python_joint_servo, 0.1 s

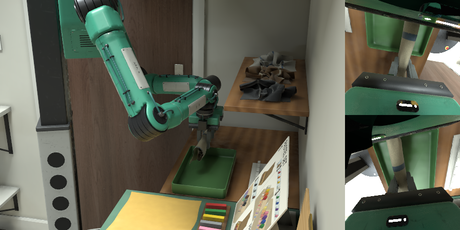R joints 21 31 -55 103 35 -91 -15, 442 -154 895, -1 0 -100, 93 -37 -1, 22. L joints 17 -7 -41 81 6 -98 -70, 481 -52 891, -1 0 -100, -93 36 1, 22. Torso joints 882. Base. Camera 113 -1744 1629, 12 93 -35, 99 -13 -1
right.servo_j([0.372, 0.538, -0.953, 1.800, 0.611, -1.585, -0.266])
right.gripper.move(0.022)
left.servo_j([0.301, -0.115, -0.708, 1.412, 0.113, -1.718, -1.214])
left.gripper.move(0.022)
torso.move(0.882)
base.move(0.000, 0.000, 0.000)

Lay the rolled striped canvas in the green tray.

right.servo_j([0.373, 0.536, -0.953, 1.796, 0.613, -1.582, -0.269])
right.gripper.move(0.015)
left.servo_j([0.302, -0.116, -0.708, 1.411, 0.115, -1.715, -1.215])
left.gripper.move(0.015)
